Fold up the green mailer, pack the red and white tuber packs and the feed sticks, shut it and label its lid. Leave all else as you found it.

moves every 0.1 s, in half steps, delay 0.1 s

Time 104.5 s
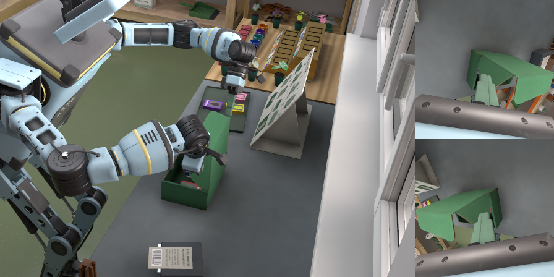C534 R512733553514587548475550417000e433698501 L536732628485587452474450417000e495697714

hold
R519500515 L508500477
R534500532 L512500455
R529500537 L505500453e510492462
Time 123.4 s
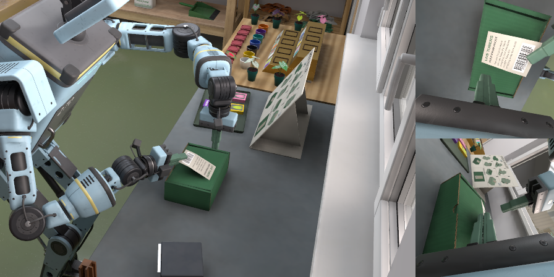C534 R501752594578515561524403492000e395761521 L524746597500600500405500531000e498684671

R494528502 L479540448e487518447
R494522502 L484534459
R496514501 L492542477
L498550492
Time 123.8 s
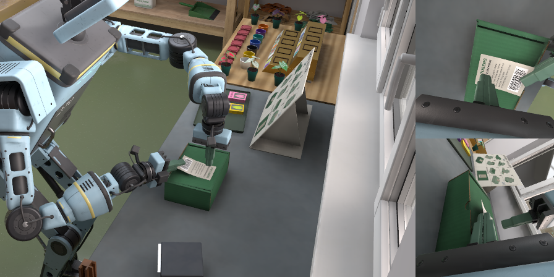C534 R500758594578515561524403492000e393761521 L520755587500600500405500531000e495689660

L500544500
L501530502
L501520502
hold
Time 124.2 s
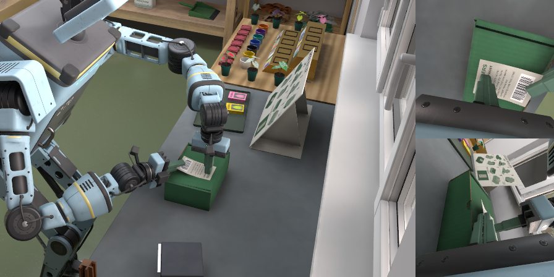C534 R500758594578515561524403492000e393761521 L520761587500600499405501531000e494694659

hold
R500496500500500500513
R500494500
R500494500
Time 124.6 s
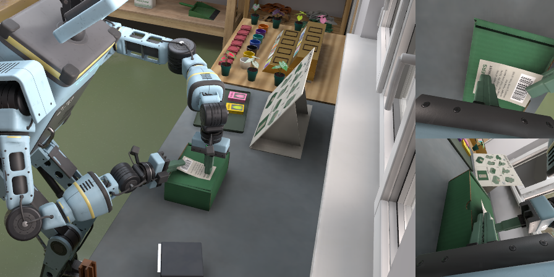C534 R500758594578515561524403492009e393761521 L520761587500600499405501531000e494694659

R496500501
R487498504e483512513
R472494510e469516517
R452478516
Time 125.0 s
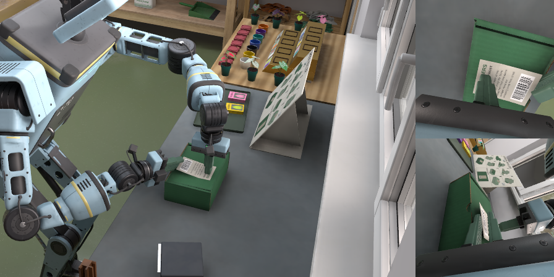C534 R497757595578515561524403492013e391762522 L520761587500600499405501531000e494694659

R443462510500500500540 L501516502
R453454480500500500540 L501504502
R466454445500500500540 L495492504
R475460420500500500531 L466486512e509480524
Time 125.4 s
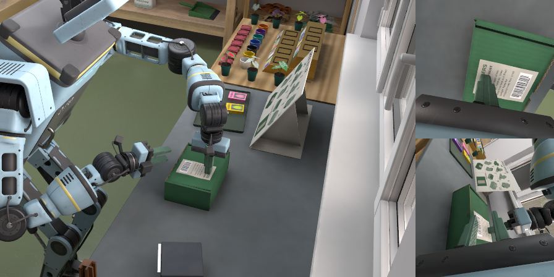C534 R487748593578515561524403492036e382763522 L520761587500600500405500531000e494694659

R481468410 L438488517e512478536
R483474411500500500500 L452510516e508494521
R485476417 L483528505
R490482434 L500526500
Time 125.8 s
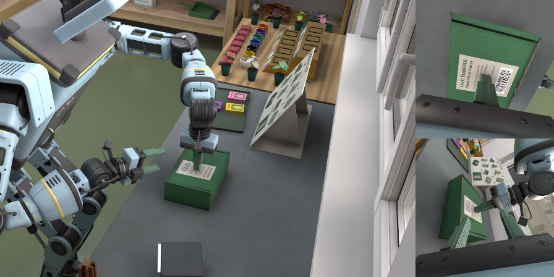C534 R482742574578515561525403493060e375746502 L511761590500600500405500531000e496691664

R494490456 L500520500
R500496477
L500518500
L500504500
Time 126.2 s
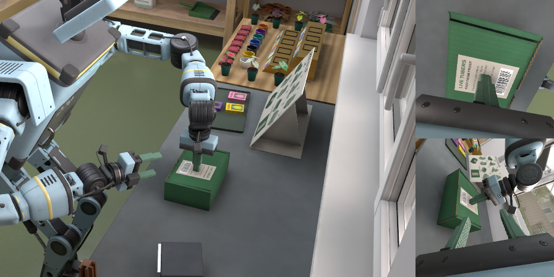C534 R480739566578515561525403493060e373729492 L511762590501600499405501531000e496692664

R502502499 L494490502
L465484510
L441488519
L454510515
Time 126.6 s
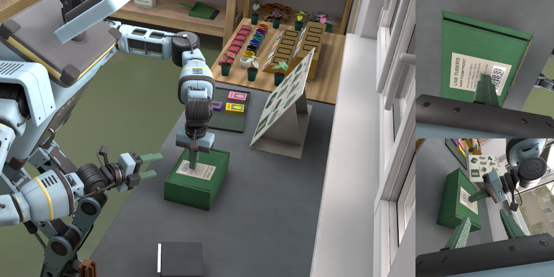C534 R481740566578515561525403492060e373729492 L506760591500600500405500531000e497691666

L485528504e501506502
L500526500
L502516499
hold
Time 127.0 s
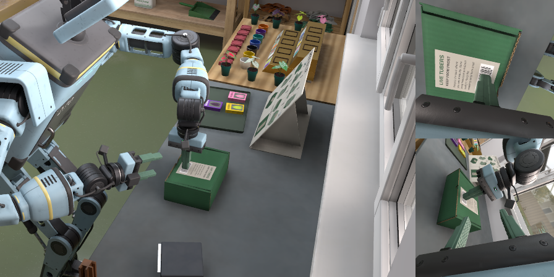C534 R480739566578515561524403493060e373729492 L502762593500600500405500531000e497690668

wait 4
R504502499
hold
hold
hold
L502502499
L502482501500500500540
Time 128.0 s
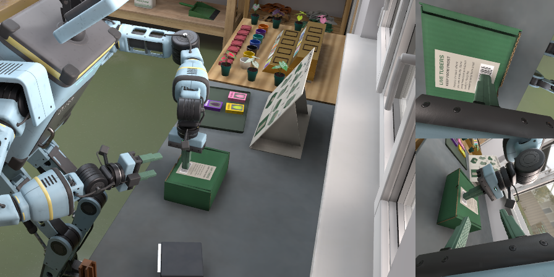C534 R481740566578515561525403493060e373730492 L502762593500600500405500531000e497690668

L504456515500500500540
L508438535500500500540
L516444562500500500540
L521456581500500500532e506468581
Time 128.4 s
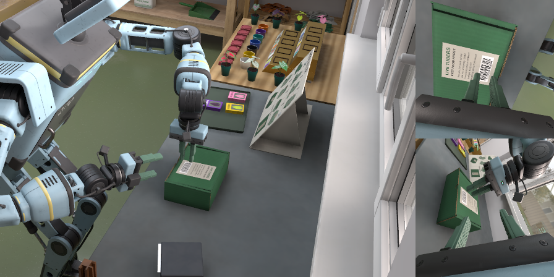C534 R481740566578515561525403493060e373730492 L503754596500600500405500531028e498686673

L523464589e502472589
L523464589e498478588
L521466590e492484583
L521464590e488484582
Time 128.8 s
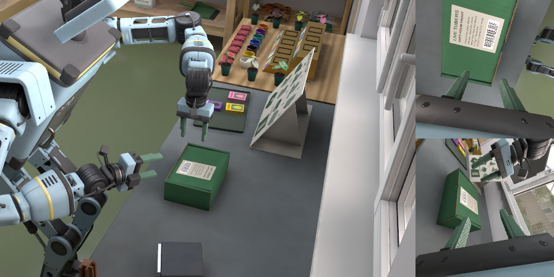C534 R481740566578515561525403493060e373729492 L508745615500600499405501531060e499680692

L522466583e484486577
L519470576e483488565
L514478558
L510486541
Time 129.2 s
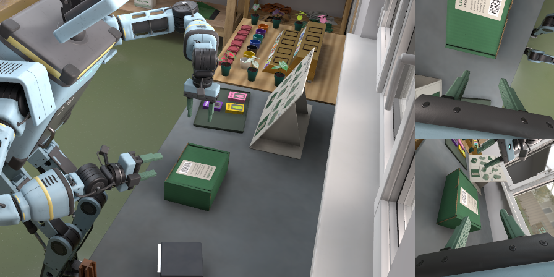C534 R481740566578515561525403493060e373729492 L512737633500600499405501531060e495677709

L505492519
L502498506
hold
hold
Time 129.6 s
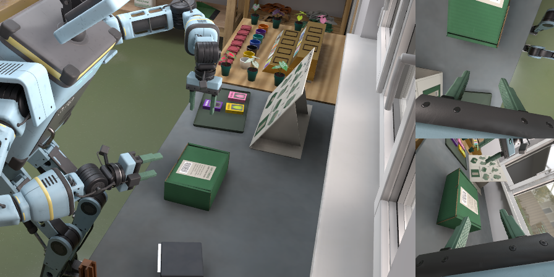C534 R481740566578515561525403493060e373730492 L514735639500600500405500531060e494677714

hold
hold
hold
hold
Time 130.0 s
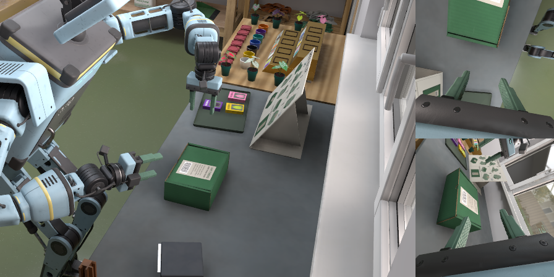C534 R481740566578515561525403493060e373730492 L514735639500600500405500531060e494677714

hold
hold
hold
hold
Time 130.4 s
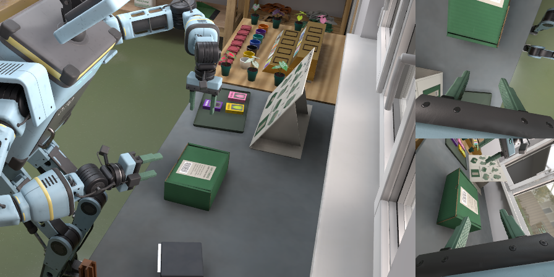C534 R481740566578515561525403493060e373730492 L514735639500600500405500531060e494677714

done
